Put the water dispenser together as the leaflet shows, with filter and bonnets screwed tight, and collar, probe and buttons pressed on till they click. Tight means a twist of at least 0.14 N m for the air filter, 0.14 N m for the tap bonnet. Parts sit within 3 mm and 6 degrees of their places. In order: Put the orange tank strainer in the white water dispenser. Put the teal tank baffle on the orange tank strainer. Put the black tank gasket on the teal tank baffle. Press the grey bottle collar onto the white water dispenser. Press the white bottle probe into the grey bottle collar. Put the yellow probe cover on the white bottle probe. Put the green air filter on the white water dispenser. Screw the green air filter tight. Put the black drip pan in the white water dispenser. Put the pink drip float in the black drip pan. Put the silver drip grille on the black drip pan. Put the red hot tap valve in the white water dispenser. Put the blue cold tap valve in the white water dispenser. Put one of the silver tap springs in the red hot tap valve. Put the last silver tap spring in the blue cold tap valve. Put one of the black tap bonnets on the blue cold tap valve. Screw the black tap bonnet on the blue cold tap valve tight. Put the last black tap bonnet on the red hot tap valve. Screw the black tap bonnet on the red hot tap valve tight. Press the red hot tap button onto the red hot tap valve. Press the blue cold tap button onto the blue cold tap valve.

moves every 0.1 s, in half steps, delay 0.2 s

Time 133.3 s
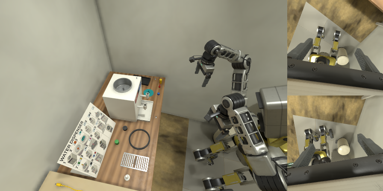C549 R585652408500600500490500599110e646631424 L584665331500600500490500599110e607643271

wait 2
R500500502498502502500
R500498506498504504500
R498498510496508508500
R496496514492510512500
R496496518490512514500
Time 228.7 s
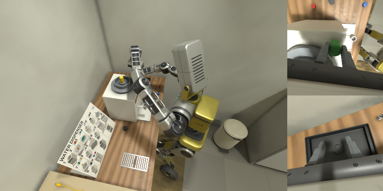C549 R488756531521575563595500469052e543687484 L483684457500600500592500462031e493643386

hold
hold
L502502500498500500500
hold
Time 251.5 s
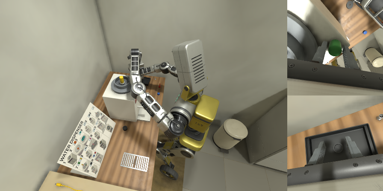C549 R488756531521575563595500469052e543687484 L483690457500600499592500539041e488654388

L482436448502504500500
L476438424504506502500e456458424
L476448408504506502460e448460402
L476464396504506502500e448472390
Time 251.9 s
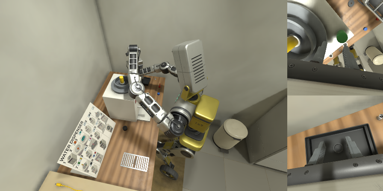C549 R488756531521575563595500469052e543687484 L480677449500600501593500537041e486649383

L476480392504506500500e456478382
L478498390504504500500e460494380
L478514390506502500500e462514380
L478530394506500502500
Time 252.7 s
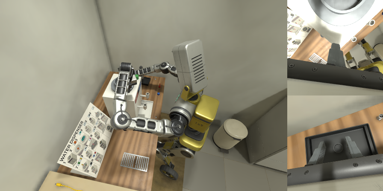C549 R488756531521575563595500469052e543687483 L470678403496599511595500532000e468647333

L468588440508488502500
L464596454510486504500
L460600464510484506500
L458602476510482506500
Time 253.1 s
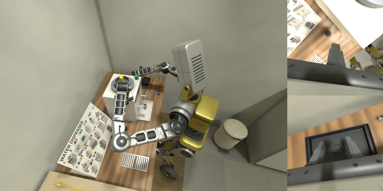C549 R488756531521575563595500469052e543687483 L463697388493598517592500540000e469660311

L456602488512480506500
L454604498512478508500
L452604508512476508500
L450600516514474510500
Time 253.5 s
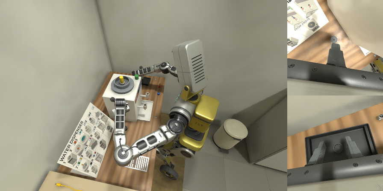C549 R488756531521575563595500469052e543687484 L453720384485596524585500553000e472672300

L448598522514472512500e492530516
L446598530512470512500
L448594534512472512500
L456576532510476510500
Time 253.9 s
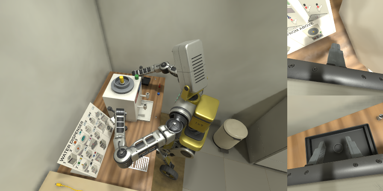C549 R488756531521575563595500469052e543687483 L442742388473592528573500569000e471679301

L468554526506482508500
L482528516504490506500
L494508506502496502500
hold
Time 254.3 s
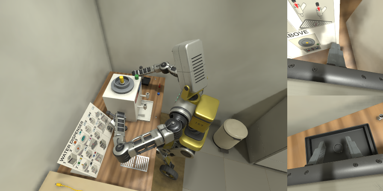C549 R488756531521575563595500469052e542687483 L434758394462588529561500579000e468687310

hold
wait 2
L496500500
L492500498
L490500496
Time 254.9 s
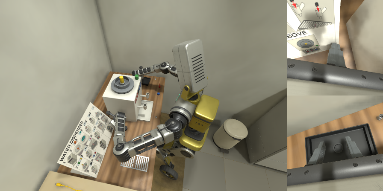C549 R488756531521575563595500469052e542687483 L433758394462588529560500580000e468688310

L490498496
L490498496
L488500496
L488502496
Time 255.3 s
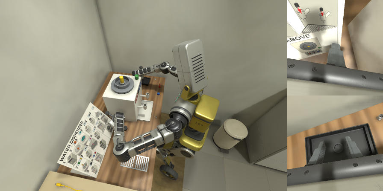C549 R488756531521575563595500469052e542687483 L431758393462588529560500580000e468688310

L488502496
L488502496
L488502494
L490502494
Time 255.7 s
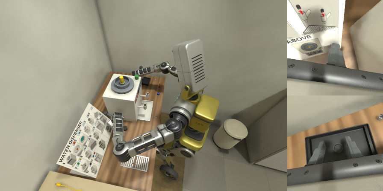C549 R489756531521575563595500469052e542687483 L429758392462588529560500580000e468688310

L490502496
L488502496
L488502496
L488502496
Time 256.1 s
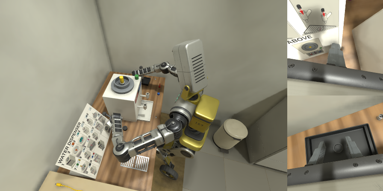C549 R489756531521575563595500469052e542687483 L427758392462588529560500580000e468688310

L488500496
L488500496
L490500496
L490500498
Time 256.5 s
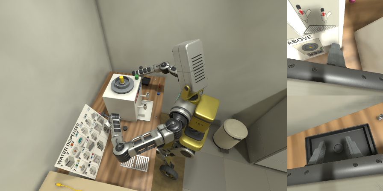C549 R488756531521575563595500469052e542687483 L424758391462588529560500580000e468688310

L488500496
L488502496
L488500496
L490500498
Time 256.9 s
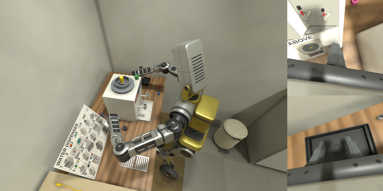C549 R488756531521575563595500469052e542687483 L422758390462588529560500580000e468687310

L490500498
L488502496
L490502496
hold
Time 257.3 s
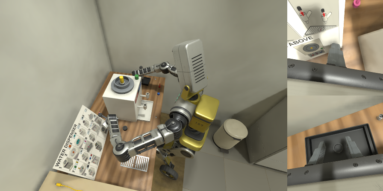C549 R489756531521575563595500469052e542687483 L419758389462588529560500580000e468687310

hold
R500514498 L522502506
R502528496 L540500514
R502534498 L530500512
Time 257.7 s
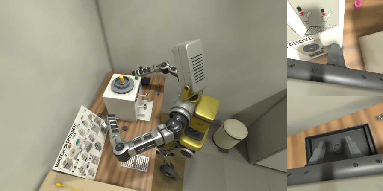C549 R488756531521575563595500469052e542687483 L419758389462588529560500580000e468687310

R500532500 L510500504
R500528498
R500520500
hold
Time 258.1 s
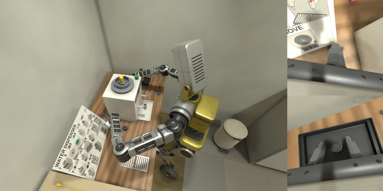C549 R489763531521575563595500469052e541692481 L424758391462588529560500580000e468688310

R500502500
hold
R500500500500500500460
R500500500500500500460
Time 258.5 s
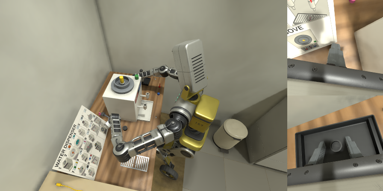C549 R489765531521575563595500469052e541693480 L424758391462588529560500580000e468688310

R500500500500500500460
R500500500
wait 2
R500486500 L504474500500500500540
R502470498498500502500 L510444500498498498540
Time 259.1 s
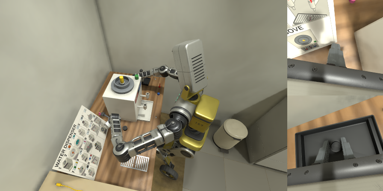C549 R489765531521575563595500469030e541693480 L424758391462588529560500580000e468688310

R512446488492498504500 L516416500498498496540
R524430476486496504500 L520402500498498496520e500456488
R542426462482494504500 L524392500498496496500
R558434448480494504500 L528390500496496496500
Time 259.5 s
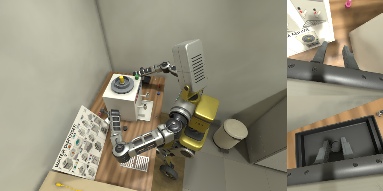C549 R490757529518578560596500471030e545687485 L427744391463589527559500581050e468684308

R568444438480492506500 L528388498496498496500
R572452434478492504500 L528390498496498496500
R574456432478492504500 L530390500496496496500
R572458434478494504500 L532390500498496496500
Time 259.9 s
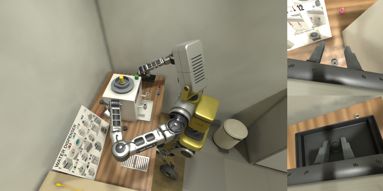C549 R503743517511586550597501477030e563674498 L433719390465590525557500582050e469674307

R560462446482494502500 L532390500498496496500
R546468460486496500500 L530390500496496496500e500450520
R524482476492498500500 L528392500496498494500e502446524
R508494492 L530392500498498494500e504448526
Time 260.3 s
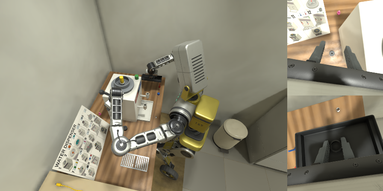C549 R518735504506593537598501482030e580669504 L440695390466592522555500584050e468665309

L530392500498496496500e506448530
L530392500496496496500e512440530
L524410500e520434522
L518432500498498498500e524442510
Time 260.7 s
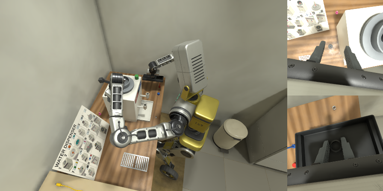C549 R520733502506593535598500482030e584669505 L446670390469593519553500585050e469654314

L510462498e516464504
L502488500
hold
hold
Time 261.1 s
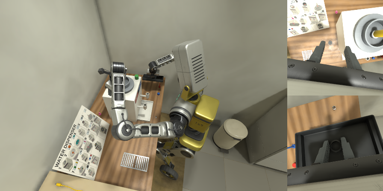C549 R520733502506593535598500482030e584669505 L450658390471594518552500585050e474642318

hold
B500500492
B500500477
B500500460
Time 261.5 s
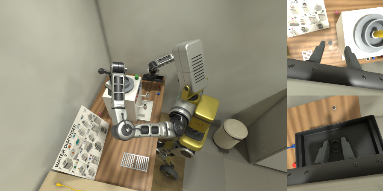C549 R520733502506593535598500482030e584669505 L450658390471594518552500585050e474642318

R502500502 L502500504 B500500447
B500500438
R502498500 B500500435
B500500438
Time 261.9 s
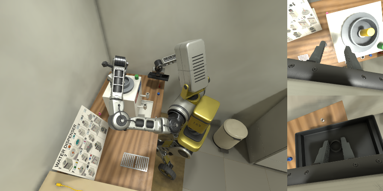C549 R537733509511593534595500469030e598669503 L453658407473594522563500578050e468642330

B500500447
B500500459
B500500475
R498500498 L498500498
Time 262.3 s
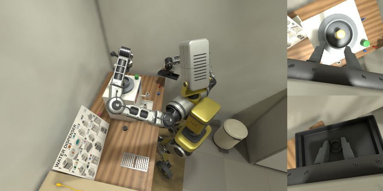C549 R562733514517593531588500453030e621669497 L460658429477594526576500565050e461642351

R496500498 L498500496
hold
hold
hold
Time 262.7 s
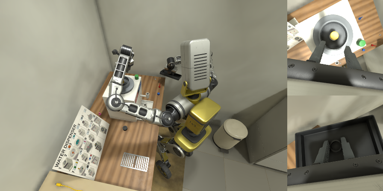C549 R565733514518593531587500450030e626669495 L461658432478594527578500563050e460642356

R486506480502488498500
R470512454504472498500
R458518430508460498500
R452524414510452498500
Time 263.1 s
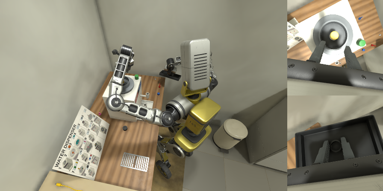C549 R563734511516593533590500456030e625669495 L462658432478594527578500563050e459642356

R452526406510446498500
R454526404508446498500
R458526402508446500500e430508498
R458528400510446500500
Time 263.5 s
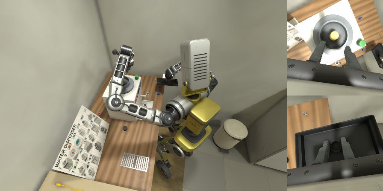C549 R552739492503590544600500493030e616670496 L461658432478594527578500563050e459642356

R456526398510446502500
R456526398508446504500
R452526400508446504500
R448526402508446504500
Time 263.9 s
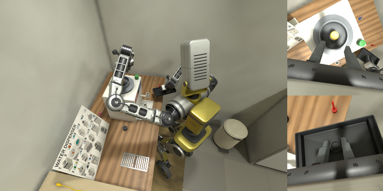C549 R543746469483586548594500534030e599673495 L461658432478594527578500563050e460642356

R440526404508446506500
R434524408508448508500
R424522414506448508500
R414520422506446508500
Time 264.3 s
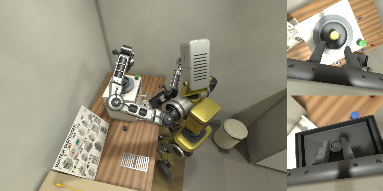C549 R530752448461582542572500569030e579679489 L461658432478594527578500563050e460642356

R402516438504446508500
R398512454504446508500
R410508472502456508500
R432504486500468508500
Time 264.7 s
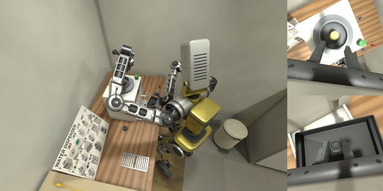C549 R510756432442577525539499592030e565681480 L461658432478594527578500563050e460642356

R462498498500482504500
hold
R498498502
hold
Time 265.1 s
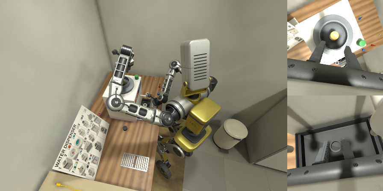C549 R498757429435575513519500598030e562680477 L461658432478594527578500563050e460642356

hold
R496500500498502502500
R492502500496502502500
R490502500494500502500
R492504500496500502500
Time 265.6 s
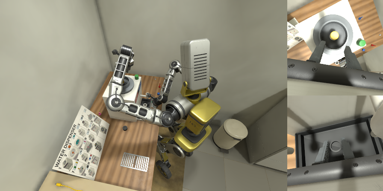C549 R498757428435575512520501598030e562680477 L461658432478594527578500563050e460642356

R496508500
R500510500498500500500
R500510500
R500508502
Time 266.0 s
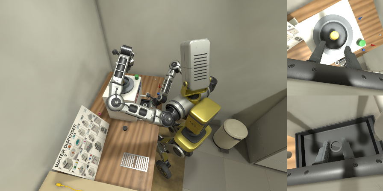C549 R496758428434574510519504598030e562681478 L461658432478594527578500563050e460642356

R500504502
R500502504
R502502504
R500502504502502500500
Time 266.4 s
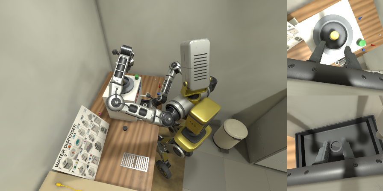C549 R496760429434575510519504598030e563683478 L461658432478594527578500563050e460642356

R500504500506502500500
R500506500506500500500
R500506500506500500500
hold
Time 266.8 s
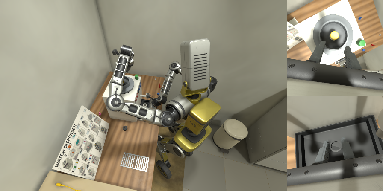C549 R496761429434574512520502598030e562683477 L461658432478594527578500563050e460642356

R502504498
R502508498
R500510498
R500508500
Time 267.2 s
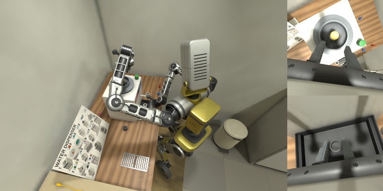C549 R497762429434574514520500598030e561684476 L461658432478594527578500563050e460642356

R500500500500500500500
hold
hold
hold
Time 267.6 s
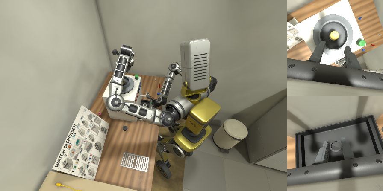C549 R497762429434574514520500598030e561684476 L461658432478594527578500563050e460642356

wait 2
R500500500500500498514 L494496488498488498500e504490490
R500500500500500498512 L486492472496474496481e510478480
L476488458496460496500e516472472
R502500500 L472486450496450494500e520470470
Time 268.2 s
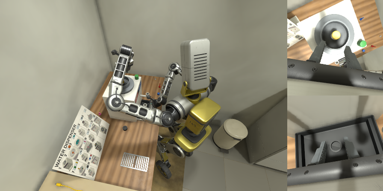C549 R496762429434574514520500598043e561684476 L461658430477594524573500568050e460641355

R512488498 L468486446496448492500e520470470
R524472496 L466488446496448492500e520472470
R540456500498508496500 L464492448496446492500e520474474
R552446510498518494500 L460494450496446492500e514484480
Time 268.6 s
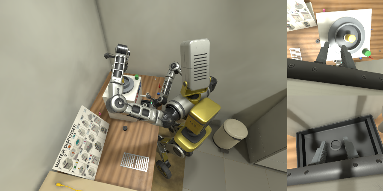C549 R498760429434574514520499598042e561683477 L454655419476596512544500590031e464635348

R564444530496532488500 L456498452498448492500e504496484
R570446546492544482508 L454504454498448490500e498506488
R570450556490550480500 L450512460500448490500e494510494
R570458560490550480500 L448518466500448492500
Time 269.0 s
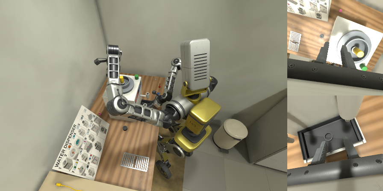C549 R511749433443579523537500593043e565676480 L445654408480598501504500600031e467631343

R564468564488550480500 L446526474502448492500
R560476566486552482500 L446532482502448492500
R552486568482550482500 L444540492504448492500
R546494568480550484500 L446548500506448492500
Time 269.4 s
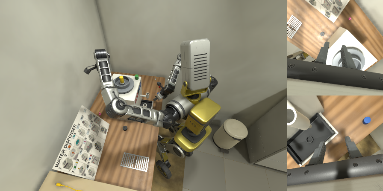C549 R525740446466588532569500572050e576669487 L433659401488599496464500593031e465634342

R536500568480550486500 L448554508506448492500
R528504566478548488500 L450558512506448492500
R522510564476548490500 L452562520508448494500e490518522
R516514562476548492500 L456568524510448496500
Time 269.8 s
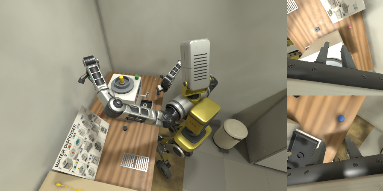C549 R535739461488596527591500541050e591668493 L421670401497600496430500571031e461639346

R508516560474546494500 L456572528510448496500
R502516556474546496500 L456578530512448496500
R498514546480538500500 L458586536514448496500
R498510534486528502500 L460592538514450498500e480550520
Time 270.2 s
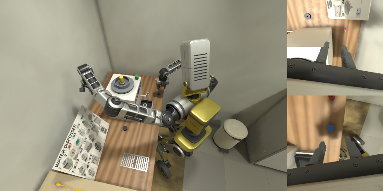C549 R538742475500600509600499506050e602672496 L411685407501600503407500538031e458644352

R498506518492516500500 L460598538514452500500
L462602538516452500500
R500500500 L466606536516454502500
L472608532516460504500
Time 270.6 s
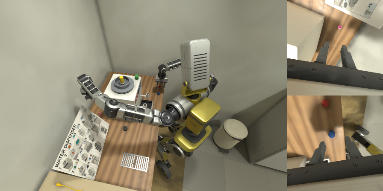C549 R537744481501600499599499488050e606675496 L402706415500599513400500500031e454654357

L476610528516464504500
L482612522516466504500
L490612512514470506500
L496610504512474506500e498536490
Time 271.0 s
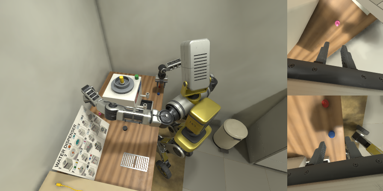C549 R537744481501600499599499488050e606675496 L396731421493597523405500469031e452665359

L500592496510480506500
L504566492508484504500
L504534494
L502510498502498502500
